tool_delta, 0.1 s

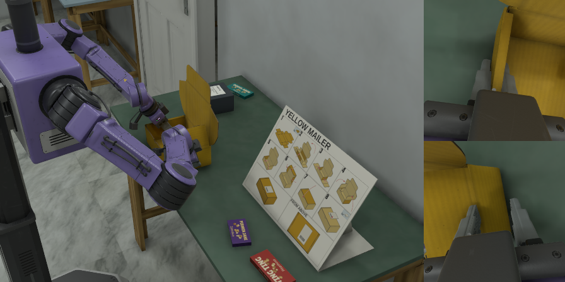R -74 1009 1408, 19 74 64, 31 57 -76, 45. L -169 1065 1655, 49 85 20, 40 -2 -91, 13. Base. Camera 1091, -1 56 83, 100 1 0

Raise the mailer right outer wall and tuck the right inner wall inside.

R513519493508491501501 L497503504500500500493 B500500500
